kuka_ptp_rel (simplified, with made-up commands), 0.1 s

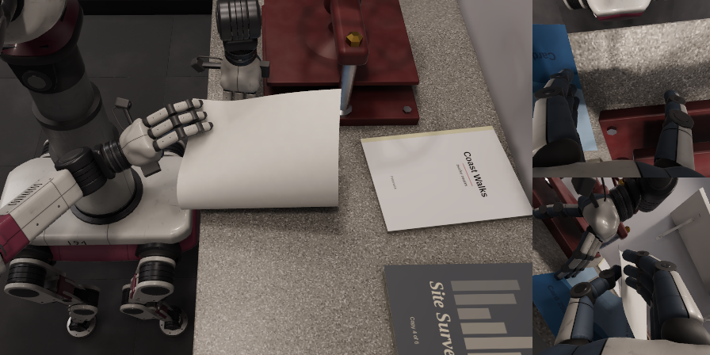R joints 156 130 -49 128 -112 50 -34, 330 -150 115, 92 33 22, -5 -45 89, 0, tips 0 -6 143, 23 11 147, 0 11 145, -23 13 147. L joints 60 10 98 98 60 99 165, 409 -32 20, 2 5 -100, 17 98 5, 126, tips 0 76 145, 23 -74 147, 0 -74 147, -23 -74 147. Torso joints 326. Camera 431 -799 856, 2 57 -82, 100 -2 1

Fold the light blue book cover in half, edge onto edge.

R: PTP_REL {A1 -0.21, A2 0.38, A3 0.43, A4 -0.35, A5 1.31, A6 -2.00, A7 -4.57}
L: PTP_REL {A1 0.00, A2 -0.02, A3 0.00, A4 -0.05, A5 0.01, A6 -0.01, A7 -0.03}
